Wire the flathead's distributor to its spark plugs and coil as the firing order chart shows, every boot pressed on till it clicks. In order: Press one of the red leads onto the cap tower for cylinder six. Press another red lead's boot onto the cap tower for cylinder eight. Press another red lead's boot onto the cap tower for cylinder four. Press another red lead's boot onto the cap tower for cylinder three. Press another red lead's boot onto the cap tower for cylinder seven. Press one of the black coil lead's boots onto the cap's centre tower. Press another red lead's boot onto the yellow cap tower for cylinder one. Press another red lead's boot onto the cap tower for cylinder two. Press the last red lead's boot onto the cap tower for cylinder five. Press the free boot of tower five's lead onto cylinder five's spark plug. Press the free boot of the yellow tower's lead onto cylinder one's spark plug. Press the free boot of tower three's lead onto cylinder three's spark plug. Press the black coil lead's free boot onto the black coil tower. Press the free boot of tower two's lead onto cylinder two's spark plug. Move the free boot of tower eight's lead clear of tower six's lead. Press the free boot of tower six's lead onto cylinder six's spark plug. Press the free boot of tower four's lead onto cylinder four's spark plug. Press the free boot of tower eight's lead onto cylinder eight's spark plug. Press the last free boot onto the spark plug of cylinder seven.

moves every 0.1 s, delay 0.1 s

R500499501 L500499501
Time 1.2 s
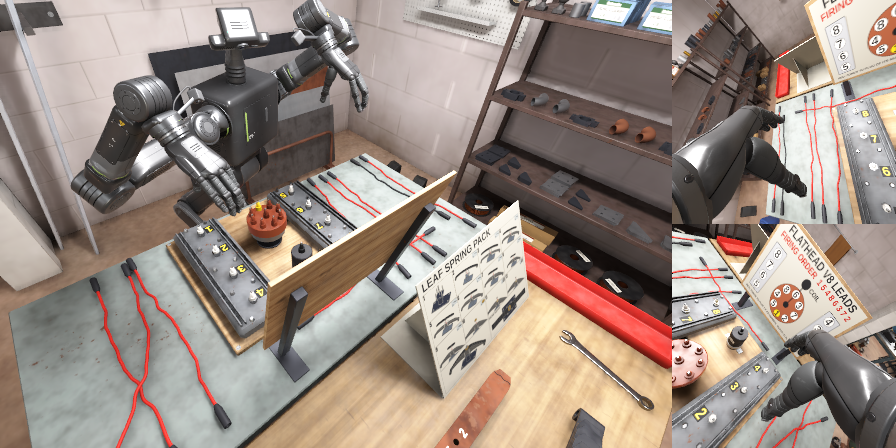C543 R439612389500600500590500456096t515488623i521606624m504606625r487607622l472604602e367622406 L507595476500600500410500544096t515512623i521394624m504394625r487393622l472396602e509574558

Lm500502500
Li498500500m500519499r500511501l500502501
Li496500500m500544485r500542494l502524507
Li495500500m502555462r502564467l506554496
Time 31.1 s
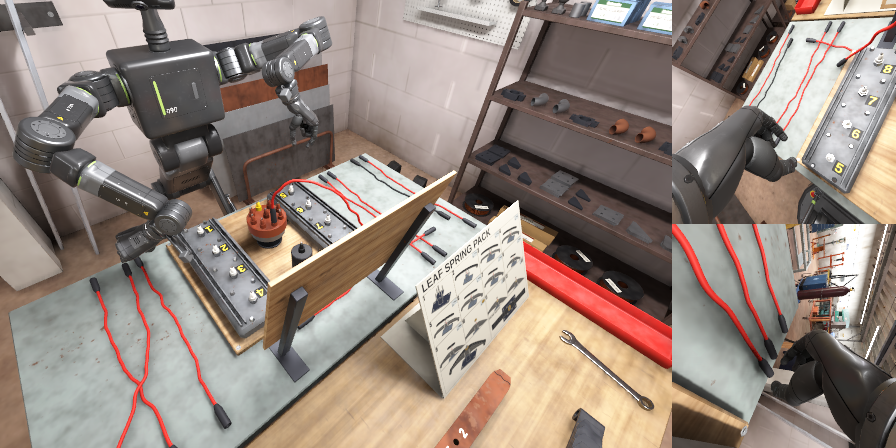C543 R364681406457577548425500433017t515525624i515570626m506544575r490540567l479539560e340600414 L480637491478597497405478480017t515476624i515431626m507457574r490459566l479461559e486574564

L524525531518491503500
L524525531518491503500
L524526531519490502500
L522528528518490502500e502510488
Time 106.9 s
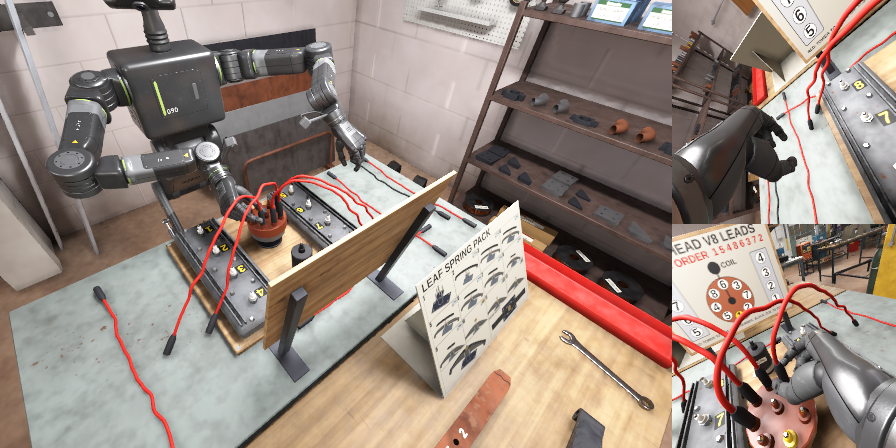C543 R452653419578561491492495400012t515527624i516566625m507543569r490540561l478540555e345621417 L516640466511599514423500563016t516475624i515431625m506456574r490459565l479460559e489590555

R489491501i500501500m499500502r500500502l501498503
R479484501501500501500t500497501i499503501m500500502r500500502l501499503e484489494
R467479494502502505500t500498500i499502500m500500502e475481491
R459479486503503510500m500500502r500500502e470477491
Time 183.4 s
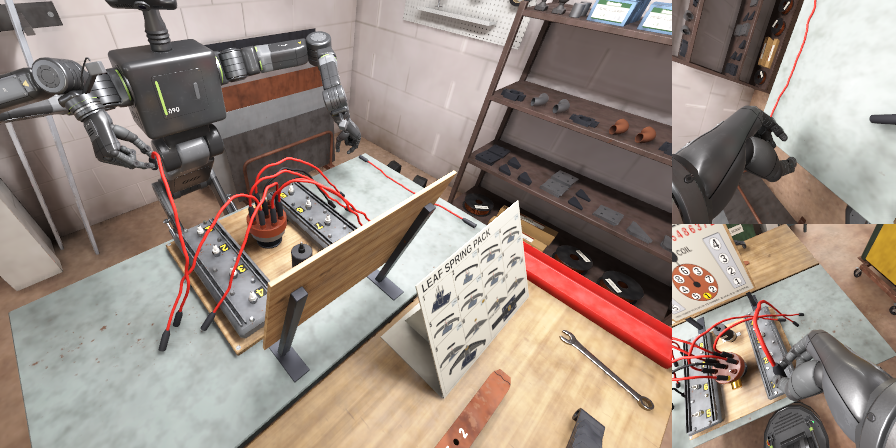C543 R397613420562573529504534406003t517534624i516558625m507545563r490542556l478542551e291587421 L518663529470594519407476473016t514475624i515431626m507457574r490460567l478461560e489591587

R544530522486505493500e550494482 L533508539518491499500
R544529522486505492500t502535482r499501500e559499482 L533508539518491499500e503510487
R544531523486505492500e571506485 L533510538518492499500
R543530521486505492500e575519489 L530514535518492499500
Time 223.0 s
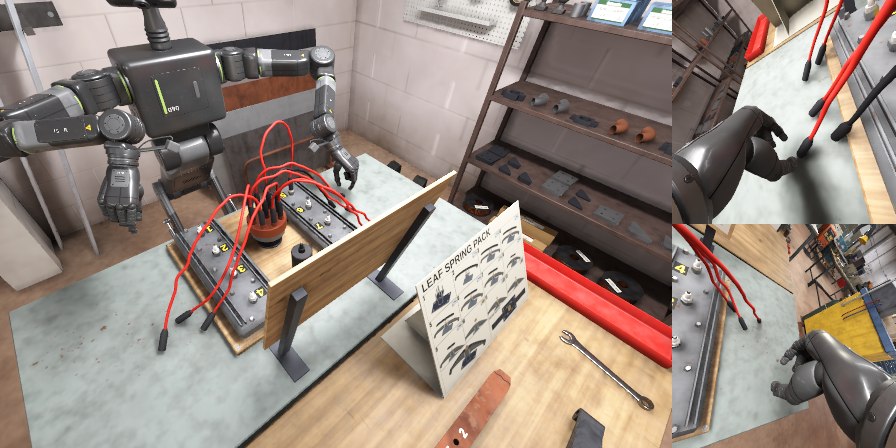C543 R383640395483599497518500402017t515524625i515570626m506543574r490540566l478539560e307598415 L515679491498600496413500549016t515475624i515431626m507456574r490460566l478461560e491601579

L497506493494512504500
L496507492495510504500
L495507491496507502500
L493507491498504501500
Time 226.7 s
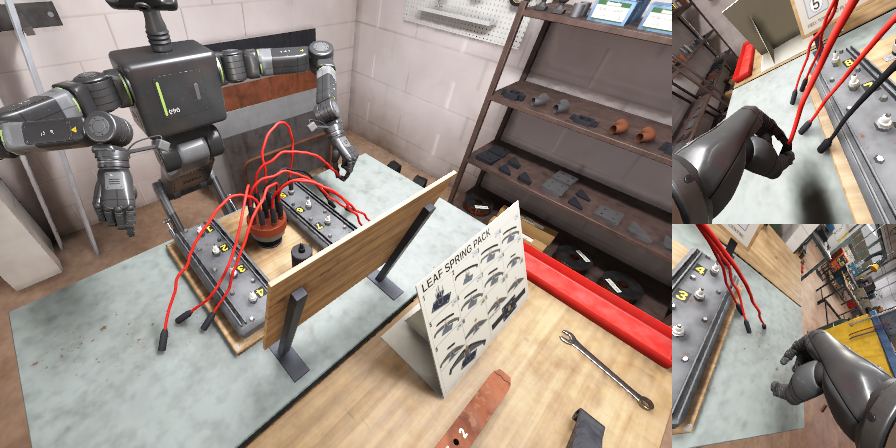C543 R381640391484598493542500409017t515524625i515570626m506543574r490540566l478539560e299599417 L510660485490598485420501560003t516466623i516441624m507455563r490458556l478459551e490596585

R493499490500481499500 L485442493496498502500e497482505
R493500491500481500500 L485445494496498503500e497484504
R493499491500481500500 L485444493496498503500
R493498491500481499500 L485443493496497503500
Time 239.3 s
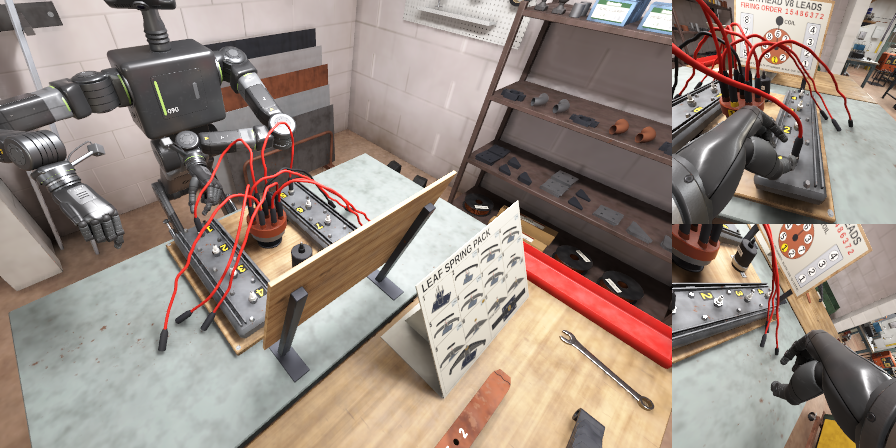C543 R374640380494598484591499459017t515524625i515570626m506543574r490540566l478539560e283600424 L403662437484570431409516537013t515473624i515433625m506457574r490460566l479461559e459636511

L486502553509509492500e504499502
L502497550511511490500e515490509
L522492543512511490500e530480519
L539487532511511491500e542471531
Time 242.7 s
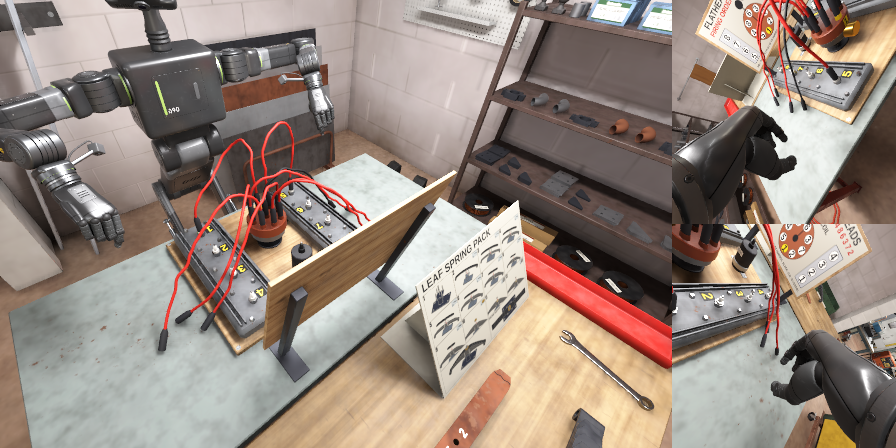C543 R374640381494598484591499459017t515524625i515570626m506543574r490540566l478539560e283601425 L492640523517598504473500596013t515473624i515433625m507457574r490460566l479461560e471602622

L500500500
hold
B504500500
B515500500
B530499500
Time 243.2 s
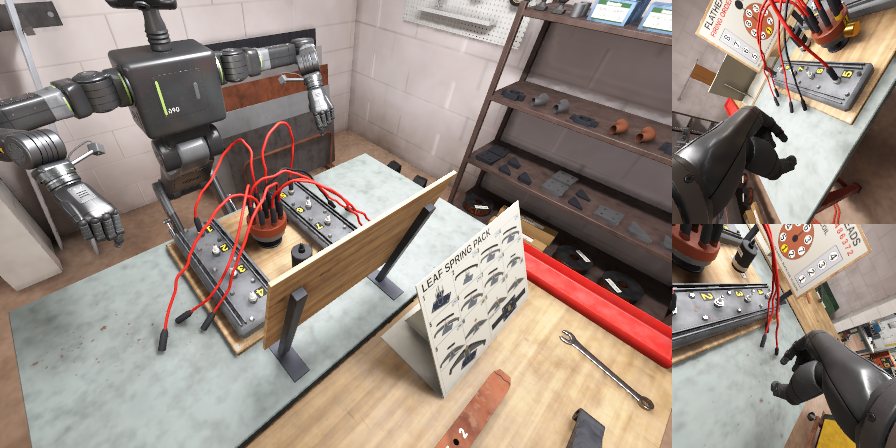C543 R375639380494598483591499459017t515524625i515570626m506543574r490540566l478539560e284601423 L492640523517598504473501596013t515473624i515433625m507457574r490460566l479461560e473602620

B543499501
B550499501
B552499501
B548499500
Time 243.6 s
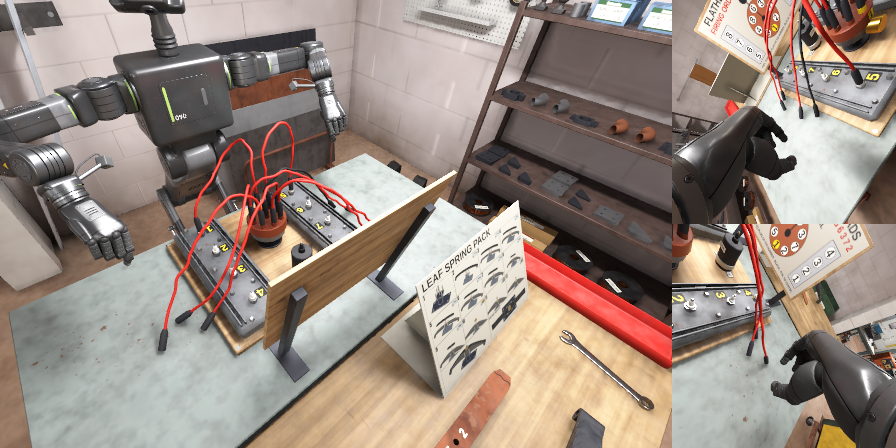C543 R389640363493598484591500459017t515524625i515570626m506543574r490540566l478539560e297601407 L506641506516599505473500596013t515473624i515433625m507457574r490460566l479461560e485602605

B536500500
B520500500
hold
hold
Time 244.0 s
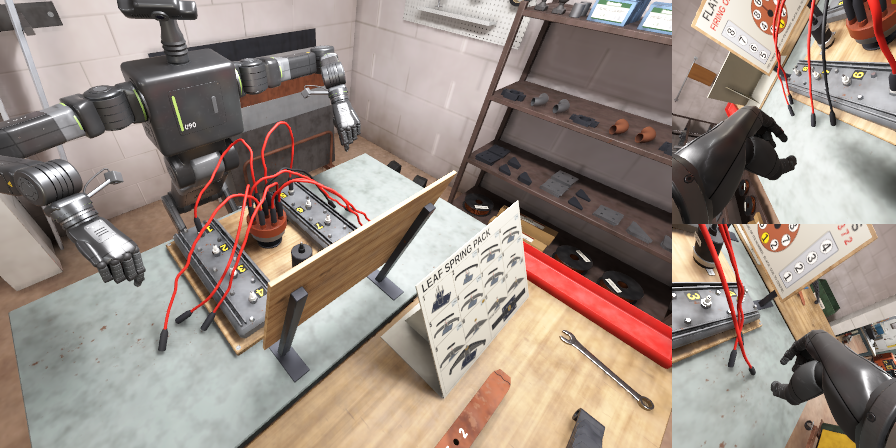C543 R396640355493598484591500459017t515524625i515570626m506543574r490540566l478539560e303601400 L513640499516599505473500596013t515473624i515433625m507457574r490460566l479461560e491602598

hold
hold
hold
hold
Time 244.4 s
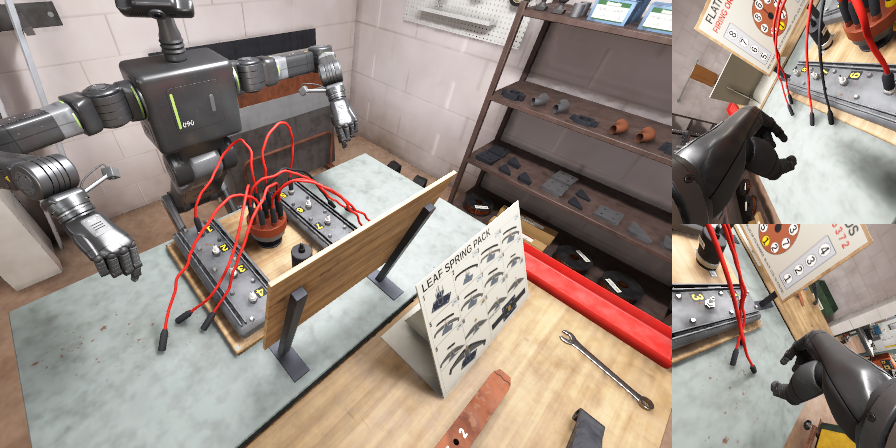C543 R394640357494598484591499459017t515524625i515570626m506543574r490540566l478539560e303601400 L512640500517598504473500596013t515473624i515433625m507457574r490460566l479461560e491602598

hold
hold
hold
R501506494501499500500 L501508497499497502500t500502500i500498500
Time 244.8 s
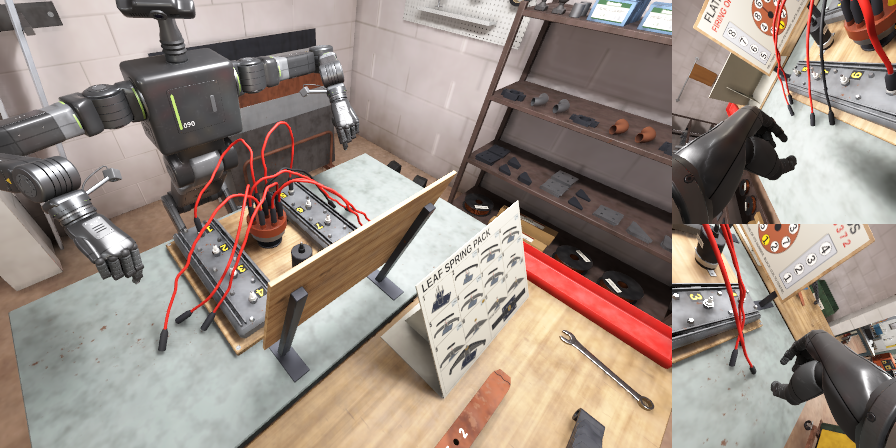C543 R395640356494598484591499459017t515524625i515570626m506543574r490540566l478539560e303601400 L512640499517598504473500596013t515473624i515433625m507457574r490460566l479461560e491602598

R502515486503498499500 L504519492497494505500
R504526476505497498500 L506530487496490508500t500502500
R505534469507496498500 L507537484495487509500
R506539464508495498500 L507542482494486510500
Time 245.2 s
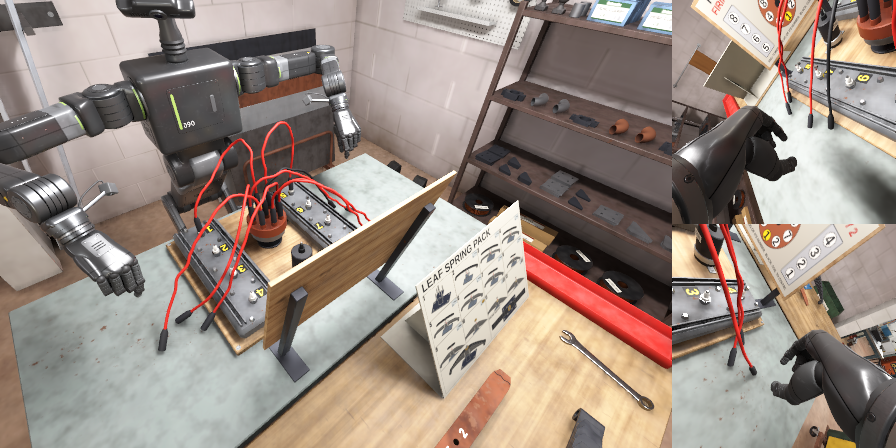C543 R396649348496599490593500463017t515524625i515570626m506543574r490540566l478539560e308603398 L513651495506600501460502592016t515475624i515431625m507457574r490460566l479461560e494602595

R506539464507495497500 L507543482494486511500
R505540466507495497500 L505542483494486511500
R506540470507495497500 L502540483493486510500
R507538485507495497500 L495534481493486510500
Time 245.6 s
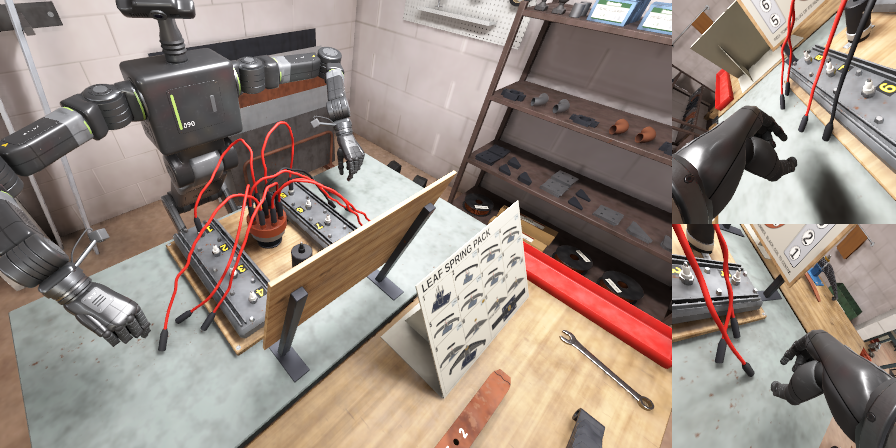C543 R399667334500600502595501470017t515524625i515570626m506543574r490540566l478539560e321610392 L515669487492599492442502582016t515475624i515431625m507457574r490460566l479461560e499604588

R507534502506495497500 L488529480494487510500
R505525512504496498500e505508500 L485521483496490507500
R503515514502498499500e498503501 L486512488498495503500
R501506511 L490505493499498501500
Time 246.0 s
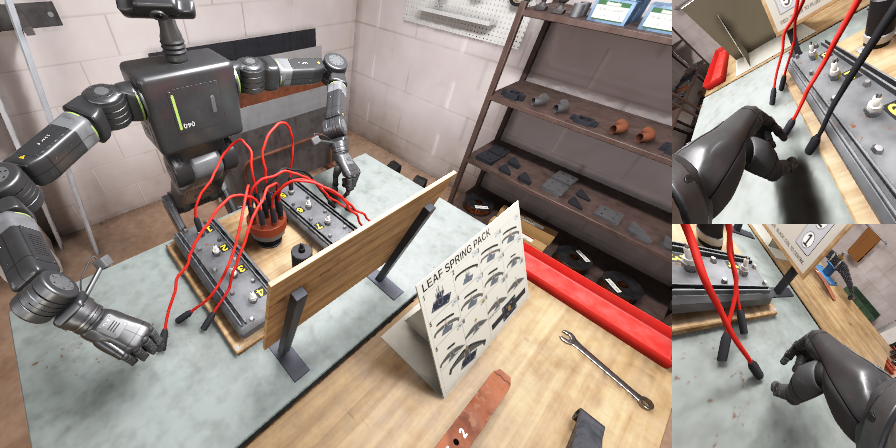C543 R402678337502600509597500475017t515524625i515570626m506543574r490540566l478539560e325615392 L510679479483597484432500573016t515475624i515431625m507457574r490460566l479461560e503607580

R500502506 L495502498
R500500502 L499500500
hold
hold
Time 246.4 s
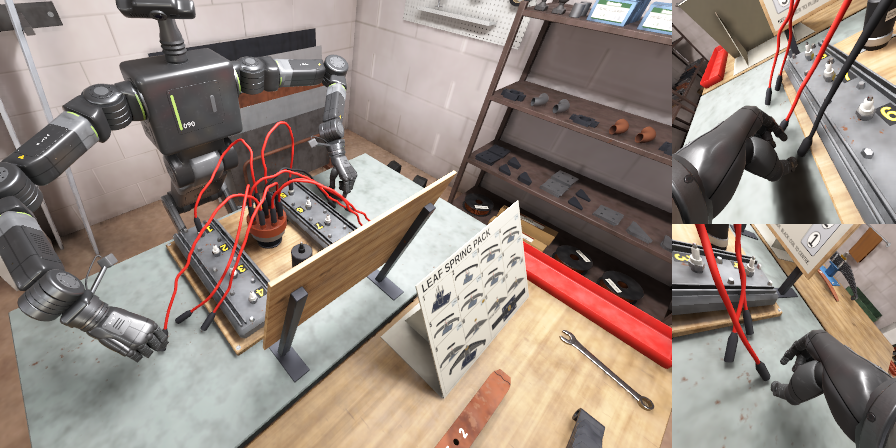C543 R402679338502600509597500475017t515524625i515570626m506543574r490540566l478539560e325616392 L509680478483597484431500573016t515475624i515431625m507457574r490460566l479461560e503608579

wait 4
R499499500
hold
L499499501
hold
hold
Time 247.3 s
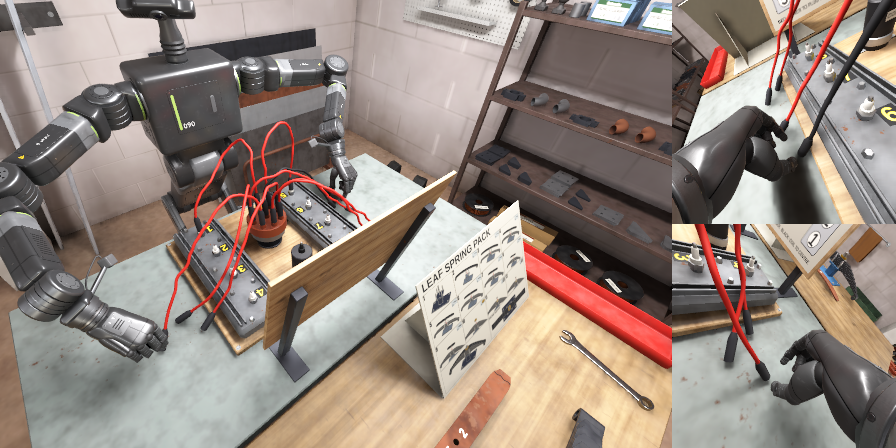C543 R402679338502600509597500475017t515524625i515570626m506543574r490540566l478539560e325616392 L509679478483597484431500573016t515475624i515431625m507457574r490460566l479461560e503608579

R501503506 L496502497501499499500e504498491
R502507511 L491506493503498498500e507500486
R501509512501500500500 L490507491
R501508511 L490507492502499500500
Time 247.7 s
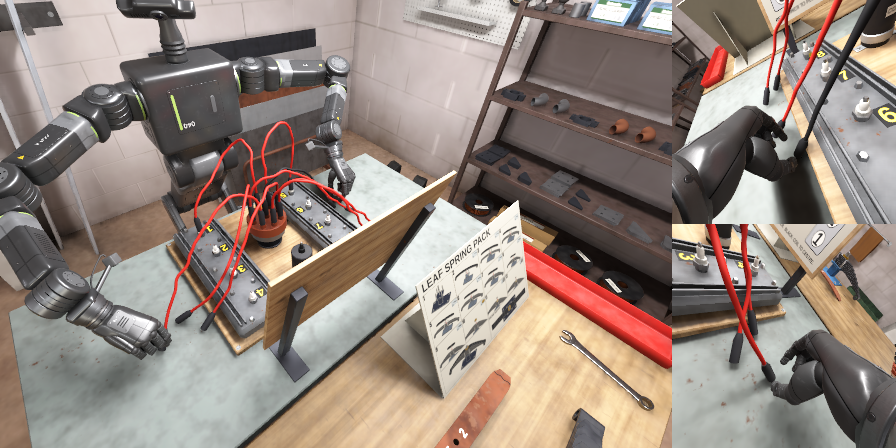C543 R402681342502600509597500475017t515524625i515570626m506543574r490540566l478539560e323616393 L506682476485598486430499571016t515475624i515431625m507457574r490460566l479461560e505608575

R502508510 L491506493
R502506510 L492505494
R502503506 L495504496
L498501499
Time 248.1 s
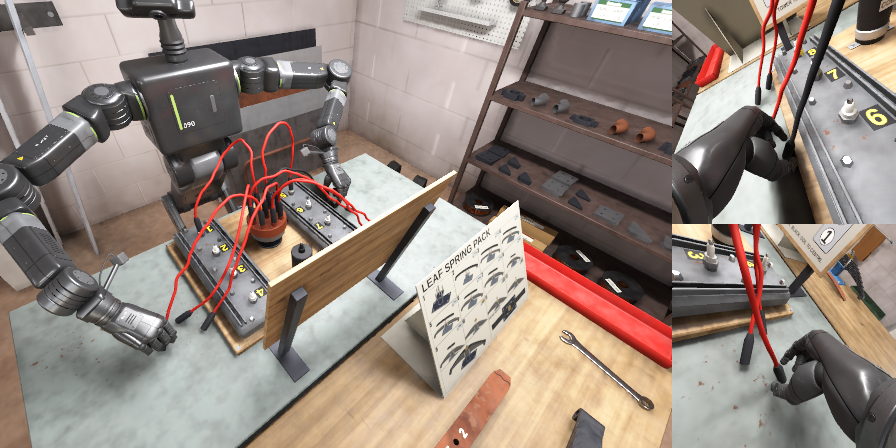C543 R403684345502599510597500475017t515524625i515570626m506543574r490540566l478539560e322617393 L503684473484598487430498571016t515475624i515431625m507457574r490460566l479461560e507610571

R500499501
Rt500504500i500496500 Lt500497500i500501500
Rt500505499i500494499 Lt500495500i500504500
Rt501517495i502483495m500500498r500500498l501501498
Rt500502499i500496499m500501500r500501500l501500500 Li500504500
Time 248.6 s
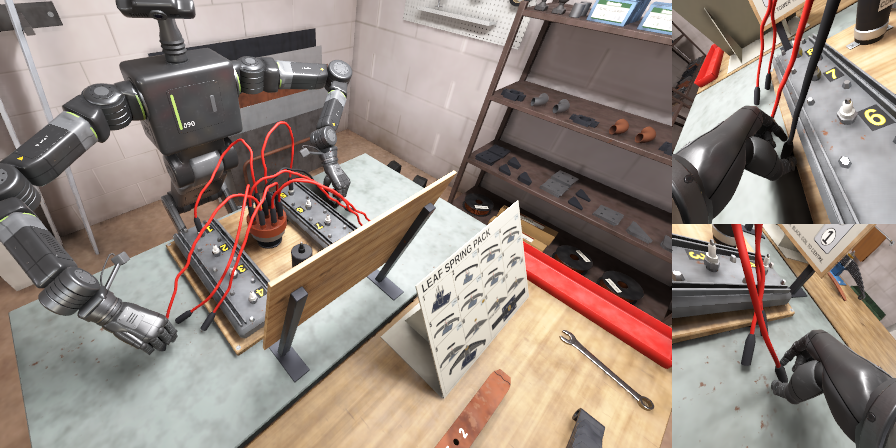C543 R403685345503599510597500475011t515528624i516565625m506543574r490540566l478539560e322617393 L503684473484598487430498571012t515472624i515433625m507457574r490460566l479461560e507610571

Rt501511497i501489497m500500498r500500499l500500499 Lt501492498i501506499r500500499l500500499
Rt502518494i503482493m500500497r500500497l500500497 Lt499500500i500501500r499500500l501500500
Rt503527489i504474488r500500497l501500497 Lt500495499i500505499r500500499
Rt504529487i505472486m500500497r500500497 Lt501485495i502515495m500500497r500500498l500500498
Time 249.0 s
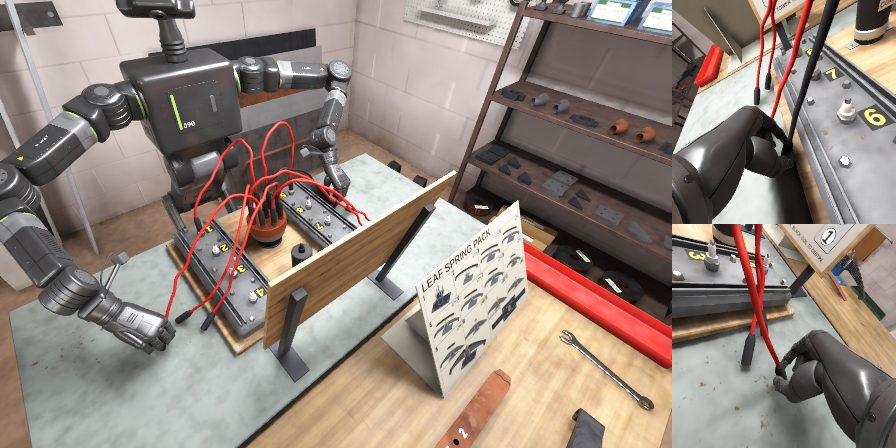C543 R403685345503599510597500475003t515534623i517560624m506543571r490540563l479539557e322617393 L503684473484598487430498571006t515468624i516437625m507457574r490460566l479461559e507610571

Rt504529487i504471485m500500497r500500497l501501498 Lt503471487i505528487r500500497l500500497
Rt506530486i504470484m500500497l500500498 Lt504467484i506531484m500500497r500500497
Rm500500497r500500497l500500498 Li506531484m500500497r500500497l501499498
Rm500500497r500501497l500500498 Lm500500497r500500497l501499498
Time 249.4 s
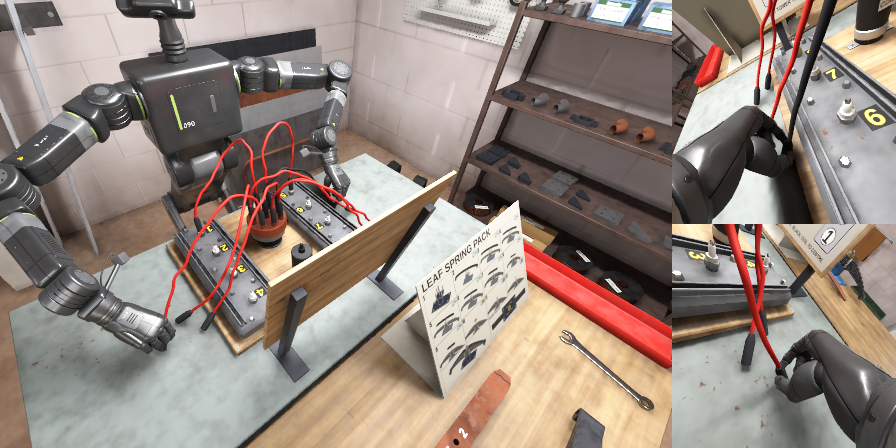C543 R403685345503599510597500475002t514535623i516559624m506544568r490540560l479540555e322617393 L503684473484598487430498571001t515465623i516440624m507457571r490460563l479461557e507610571

Lm500500497l501499498
Rt506531485m500500497r500501498l500501498 Lm500500497r500500497l500500498
R500497500 L500498501
R499492497 L503492503m500500497r500499497l500500498
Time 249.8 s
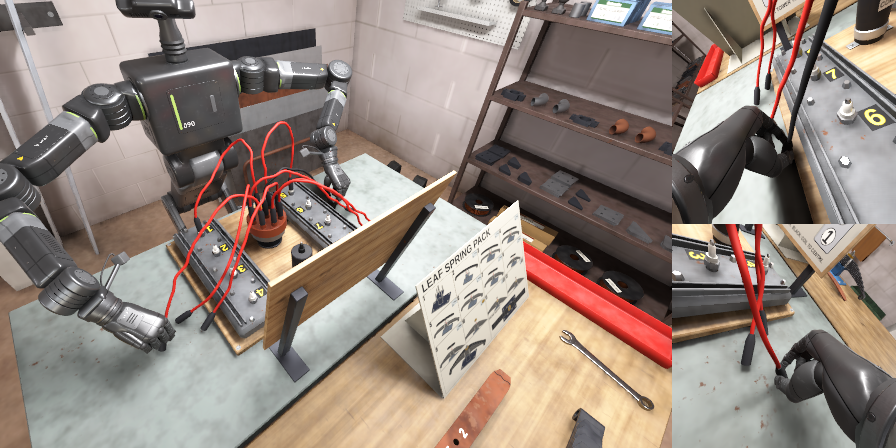C543 R403685345502599510597500475002t514535623i516559624m507544564r490541557l479540552e322617393 L503684473484598487430498571001t515464623i516440624m507457567r490460560l479460554e507610571

R498486495m500501499r499501499l500501499 L505486505
R498483494 L505484506
R498484494 L505486506m500499498r500499498l500499499
R498490496m500501500r500502499 L504490504
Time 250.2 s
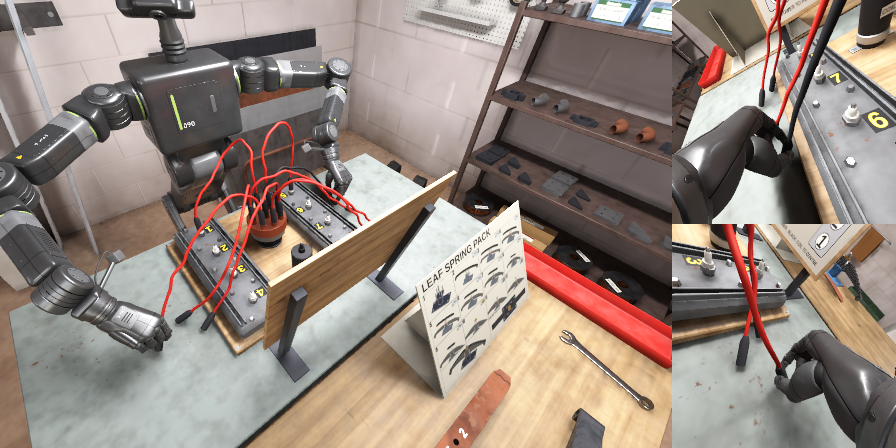C543 R403679343503599510597500475002t514535623i516559624m507544563r490542556l478541551e322615393 L505679475485598487430498571001t515464623i516440624m507457565r490459557l479460552e506608575

R499495499 L502495503
Lm500499499r499498499l500499499
hold
hold
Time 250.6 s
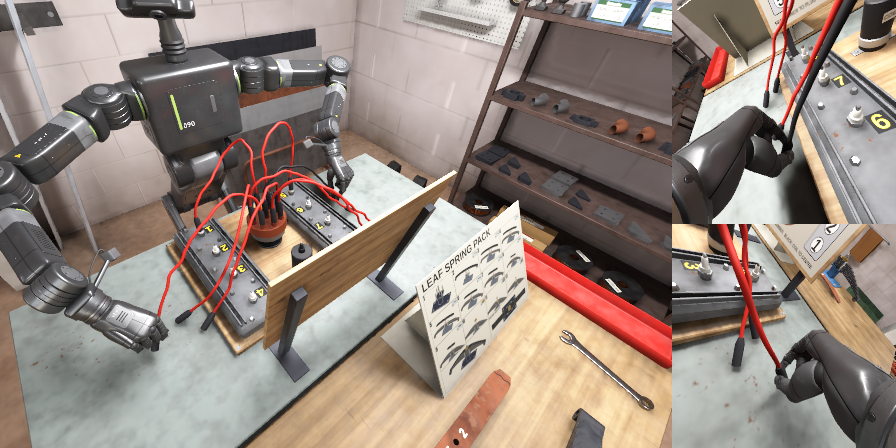C543 R402678342503599510597500475003t514535623i516559624m507545563r490543556l478541551e322615393 L506678476484598487430498571002t515464623i516440624m507455562r490457556l478458551e505607576

R501488502502503498500 L499491500
R502477503504506497500 L499481499499502501500
R503463504506510494500 L498466499499504502500
R504456505508513493500 L497456499498505504500
R506452508509515492500e486483503 L497446498498506504500
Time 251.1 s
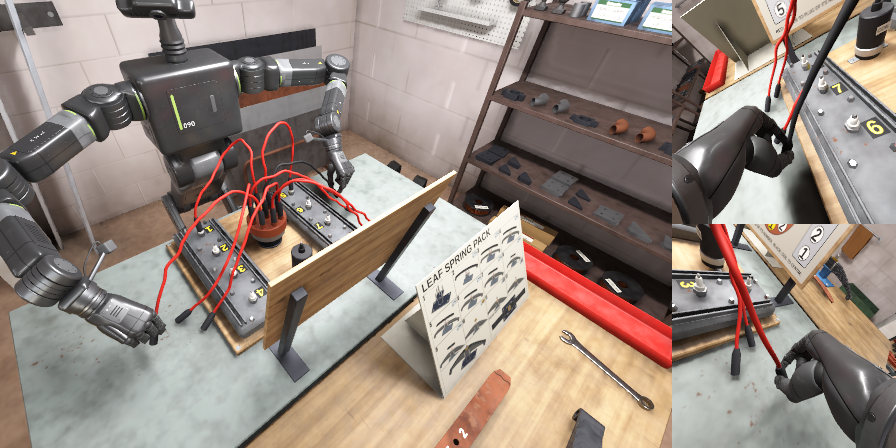C543 R404667343510598516594496465003t514535623i516559624m507545563r490543556l478541551e318611393 L505668475482597487432498574002t515464623i516440624m507455562r489457556l478458551e504605578

R509456511509515492500 L497444498498506504500
R514465515509515492500t507531485 L497443497498506505500
R520472520510515492500 L497443497498507505500
R526482527510515492500 L497443497498507505500
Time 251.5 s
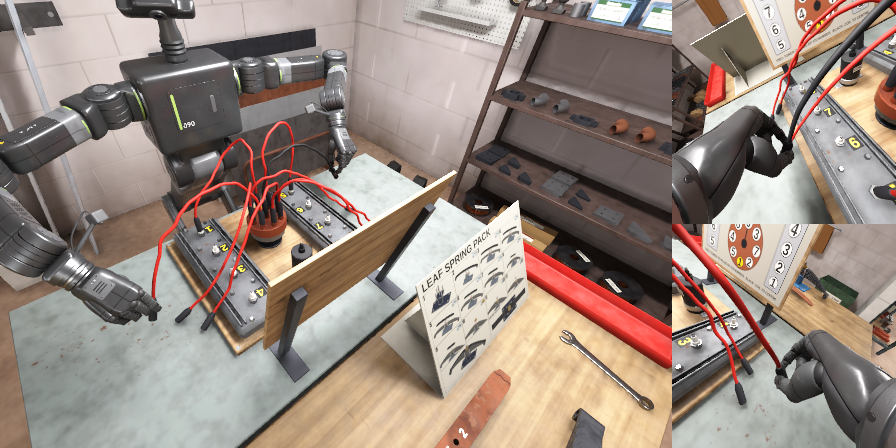C543 R409651348525594525583492445003t514535623i516559624m507545563r490543556l478541551e313606395 L504645474475596485439496579002t515464623i516440624m507455562r489457556l478458551e503601580

R530490532509515492500e497498501 L497444497498507505500e502487494
R531497536509515492500e498497501 L497444496498506505500e503486491
R530500539510515491500 L497443494498506505500e505485486
R528504541510515491500 L497447486498507505500
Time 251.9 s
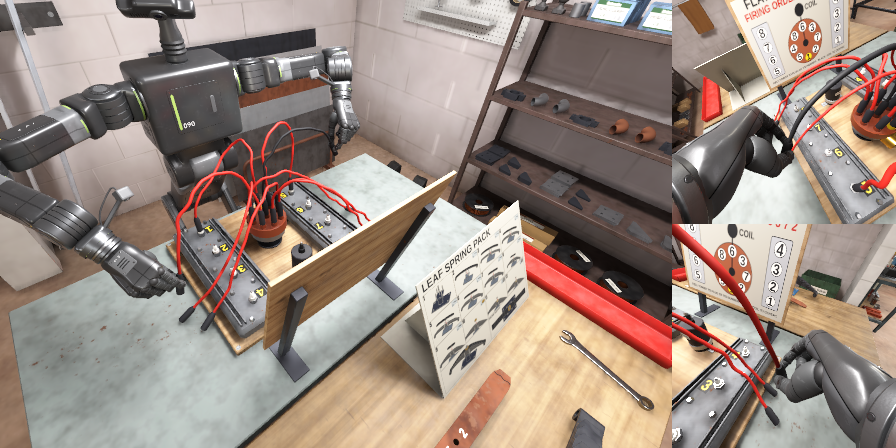C543 R422647362541586529568492428003t514535623i516559624m507545563r490543556l478541551e312605395 L502622472467593485447495585002t515464623i516440624m507455562r489457556l478458551e505595576

R525507541510515492500 L497453476497508506500
R523510540509515492500 L498464463497508506500
R520513535509514492500 L499478452497508506500
R515515525507510494500 L500490446498507505500
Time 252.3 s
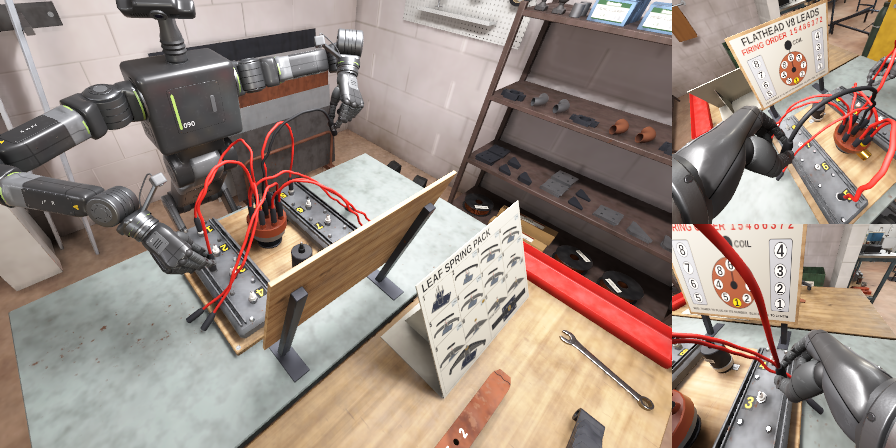C543 R432650379557577530551496414003t515535623i516559624m507545563r490543556l478541551e315609395 L501604461458590486457494590002t515464623i516440624m507455562r489457556l478458551e509589559

R510516516504507496500 L500497444498506504500e505493448
R504511508502504498500 L500499444497506504500e501494449
R501505505 L500500444497506504500
L500500445497505504500
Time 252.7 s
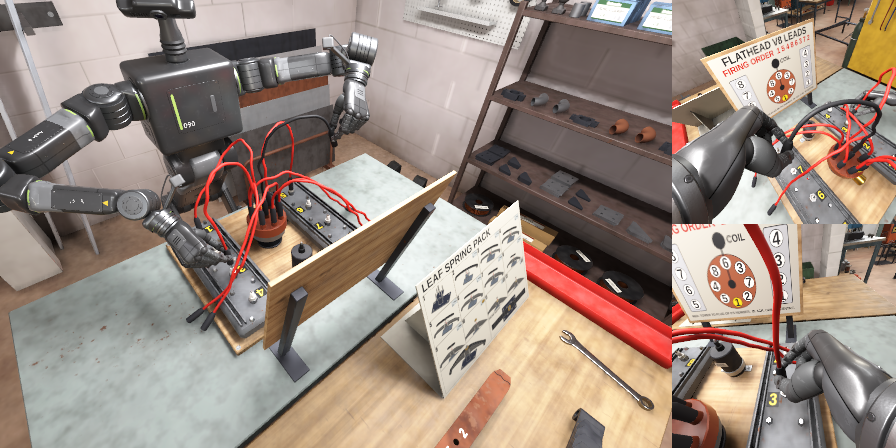C543 R437656385563572529543498410003t515535623i516559624m507545563r490543556l478541551e317614394 L501603437451586488467494594002t515464623i516440624m507455562r489457556l478458551e510587537

L499499444497505504500
L500501444497506504500
L500503445497506505500
L497511449497506505500
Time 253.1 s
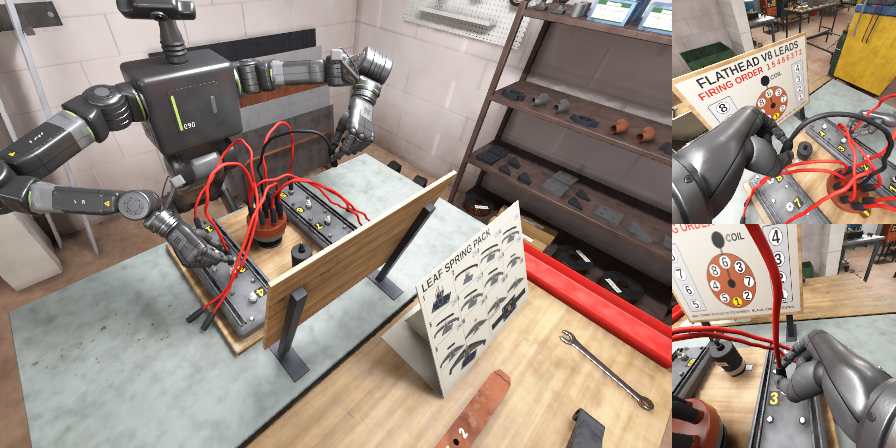C543 R436656385563572529543498410003t515535623i516559624m507545563r490543556l478541551e317614394 L501603414444583490476495597002t515464623i516440624m507455562r489457556l478458551e504588511

R500499501 L492521455497507505500
L487536469497507505500
L483547483497507505500t506469485e490528483
L483552495497506505500e501532498
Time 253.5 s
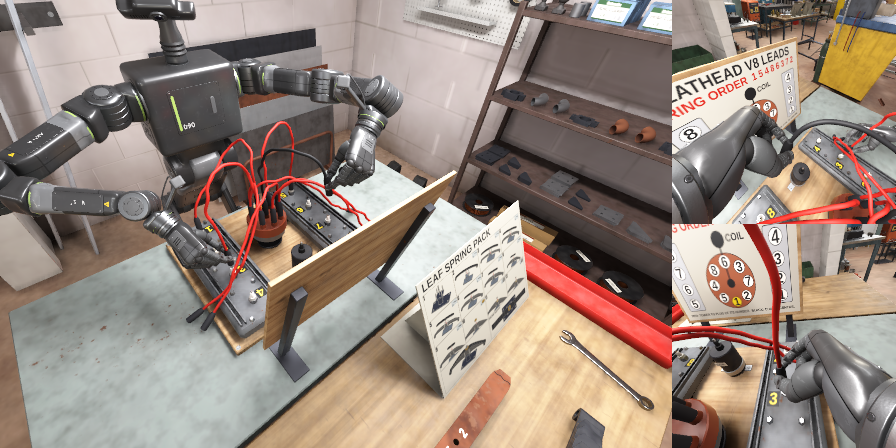C543 R436656385563572529543499410003t515535623i516559624m507545563r490543556l478541551e317614394 L497614397437578494487497599002t515464623i516440624m507455562r489457556l478458551e495596494

L482551501497506505500e503533504
L481550503498505504500
L480542501498505503500
L482532501498504503500
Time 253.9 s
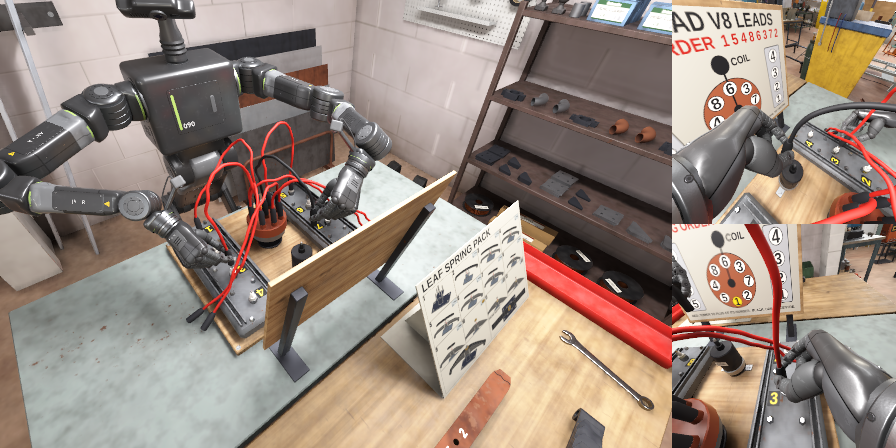C543 R437656385563572529543499410003t515535623i516559624m507545563r490543556l478541551e317614394 L489635396432573497495500600002t516465623i516440624m507455562r489457556l478458551e496609495

L485522501
L491511502
L496504502
hold
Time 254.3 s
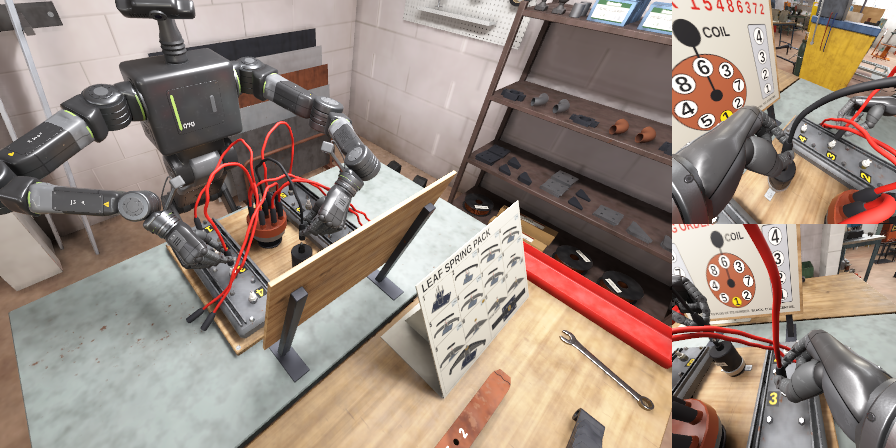C543 R436656385563572529543499410003t515535623i516559624m507545563r490543556l478541551e317614394 L484643396431572497498502600002t516465623i516440624m507455562r489457556l478458551e496614496

hold
hold
hold
hold
hold
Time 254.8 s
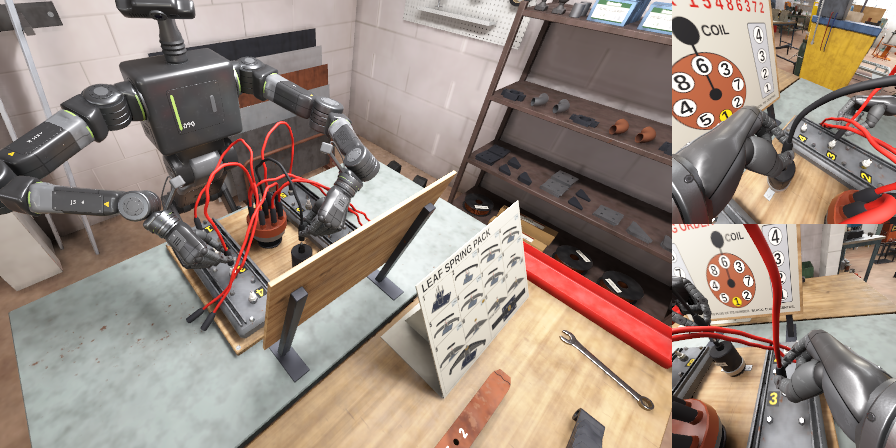C543 R436656385563572529543499410003t515535623i516559624m507545563r490543556l478541551e317614394 L484643396431572497498501600002t516465623i516440624m507455562r489457556l478458551e496614496

hold
R500499502 L500498503
hold
hold
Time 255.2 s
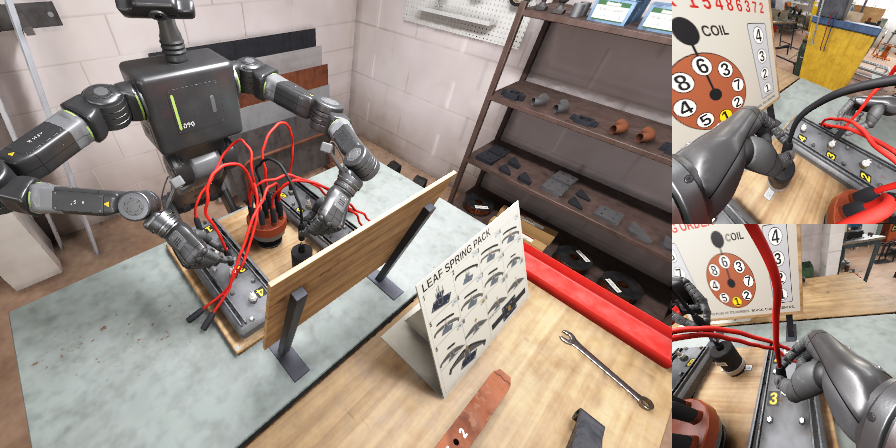C543 R436656385563572529543499410003t515535623i516559624m507545563r490543556l478541551e317614394 L484643396431572497498502600002t516465623i516440624m507455562r489457556l478458551e497614496

R501498502
hold
R500499502 L500500502
R499503502 L499504501
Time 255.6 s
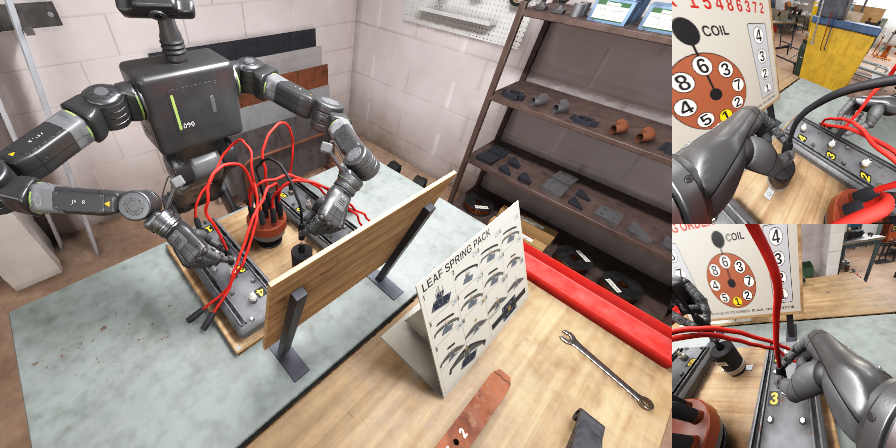C543 R437656385563572529543499410003t515535623i516559624m507545563r490543556l478541551e317614394 L484643396431572498498501600002t516465623i516440624m507455562r489457556l478458551e497614496

R499507502499501501500 L499508501
R500509501 L499510501
R500509502 L500509502
R500508502 L500508502
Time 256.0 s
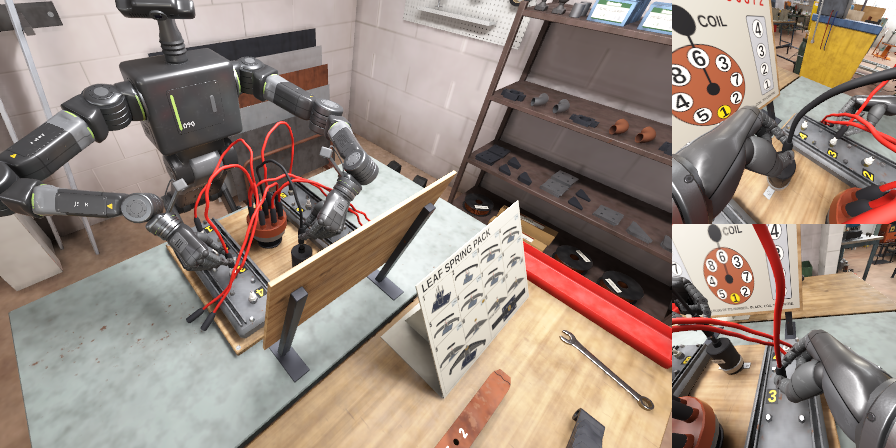C543 R436660385563573528543498410003t515535623i516559624m507545563r490543556l478541551e317616394 L483647396431572498498501600002t516465623i516440624m507455562r489457556l478458551e496616496

R500508503 L500508503
R500508503 L500509503
R500508502 L500508502
R500507502 L500507502500501500500
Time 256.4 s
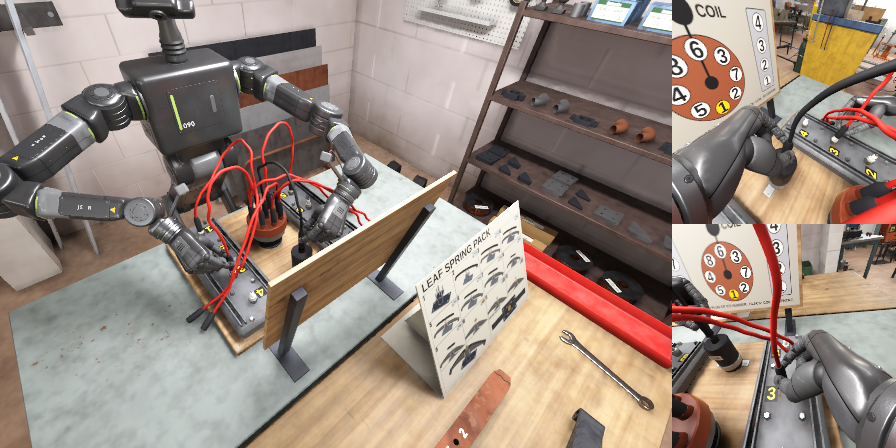C543 R436663385563572528543498410003t515535623i516559624m507545563r490543556l478541551e317618395 L483650397431572497498502600002t516465623i516440624m507455562r489457556l478458551e496618496

hold
hold
hold
hold
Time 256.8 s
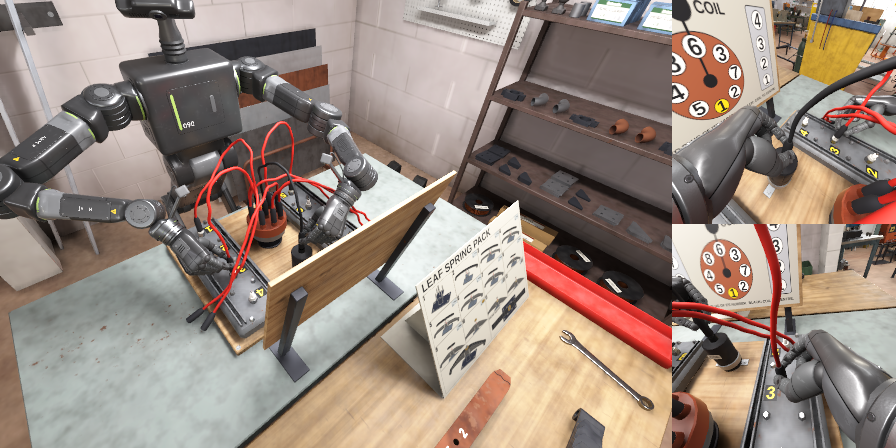C543 R436664385563572528543498410003t516535623i516559624m507545563r490543556l478541551e317618395 L483651396430572497499502600002t516465623i516440624m507455562r489457556l478458551e495618496

R500505503 L500505502
R500507503 L500508503
R500511503 L499512503
R500514503 L500514503
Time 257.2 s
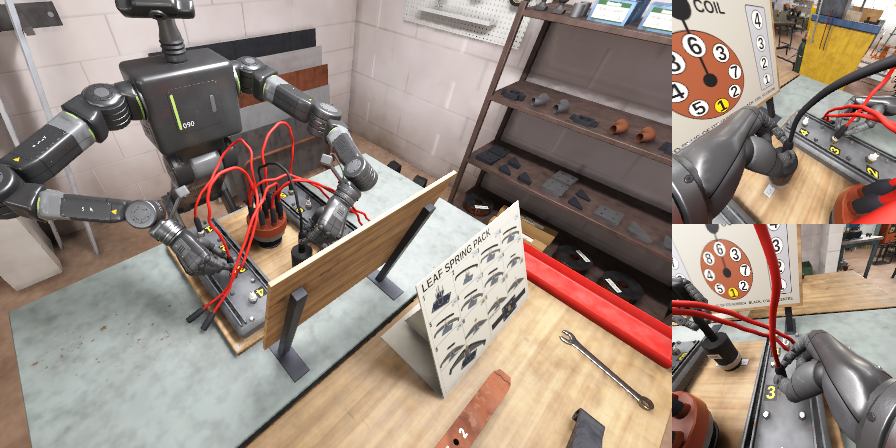C543 R436664385564572528543497410002t516535622i516559624m507545563r490543556l478541551e318619395 L483652396430572497499503600002t517464623i516440624m507455562r489457556l478458551e495619496

R499513503 L500514503
R500510503 Lt502470486
Rt504530486
hold
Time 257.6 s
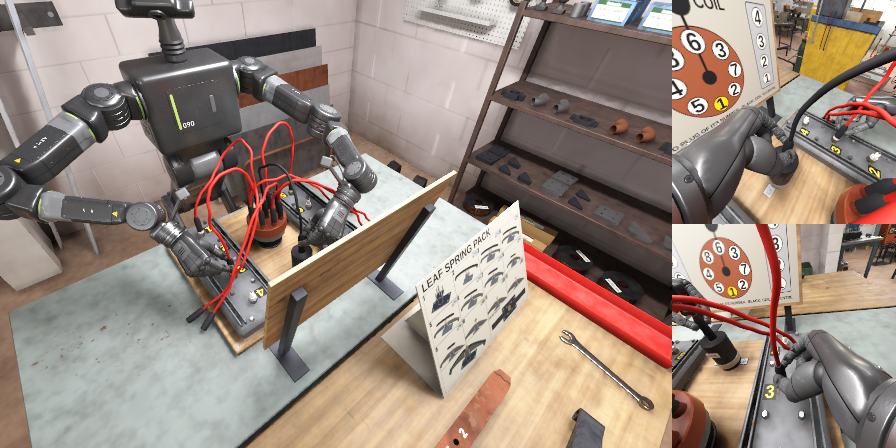C543 R436665385564572527543497410002t517535622i516560624m507545563r490543556l478541551e318619395 L483653396430571497498503600002t518464623i516440624m507455562r489457556l478458551e495620496

R500503503e503495498 L500503502
R501497502e502493498 L500498502
R501496502 L500496502
R501495503 L500496502
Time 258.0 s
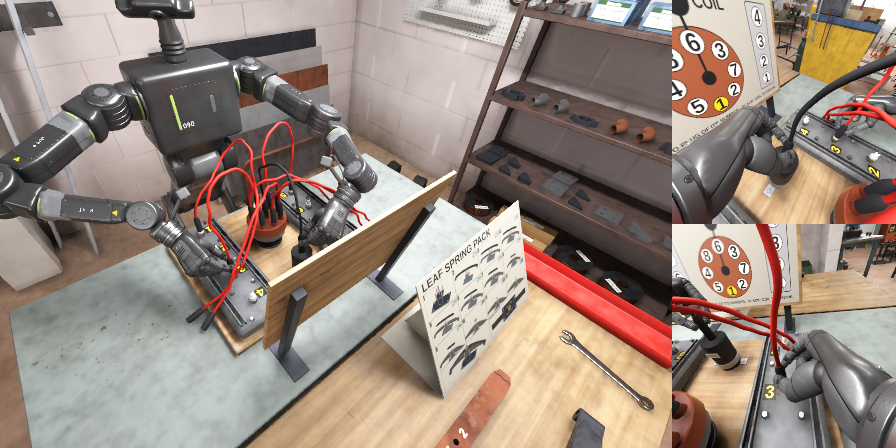C543 R436665385563573528543498410003t516535623i516559624m507545563r490543556l478541551e318618395 L483652396430572498499502600002t517465623i516440624m507455562r489457556l478458551e495619496

R500495503
hold
hold
hold
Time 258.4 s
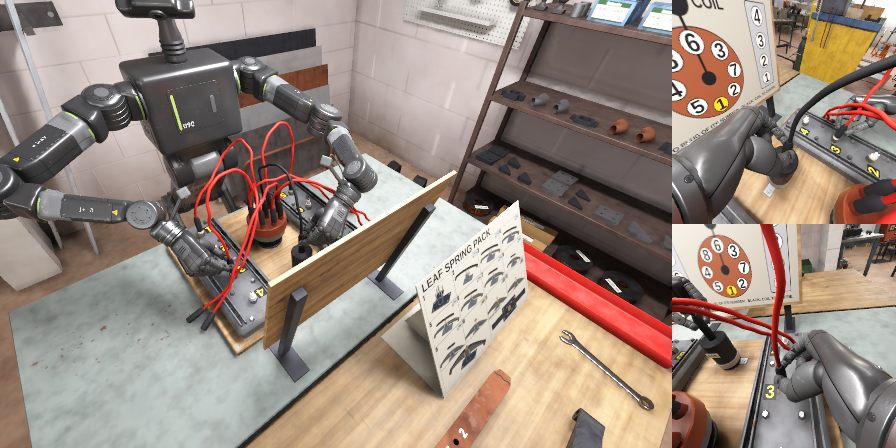C543 R436665385562573528542498409003t515535623i516560624m507545563r490543556l478541551e318617395 L483652396430572498499502600002t516465623i516440624m507455562r489457556l478458551e495619496

R500498502t503522491i504477490 L500498503t501478491i504523490
R500499502t501507498i501493498 L500499503t500493498i501507498
Rt500499500i499500500 L500500502t500501500i500499500
Rt500499500i498501500 L500500502t500501500
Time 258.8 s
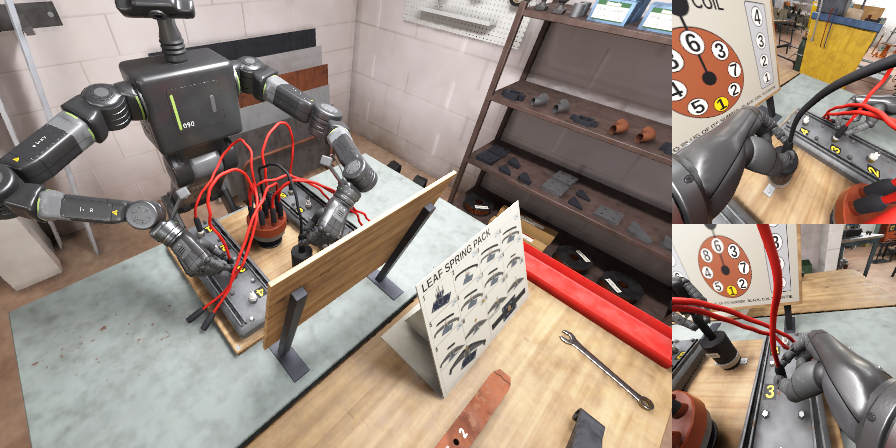C543 R436665385563573528543498410004t515534623i516561625m507545563r490543556l478541551e318618395 L483652396430572498499502600004t516466624i516439625m507455562r489457556l478458551e495619496

Rt501498500i500501500 Lt500502500i500499500
Rt501498500i500501500 Lt500502500i500499500
Rt500497500i500502499 Lt500503500i500498500
hold
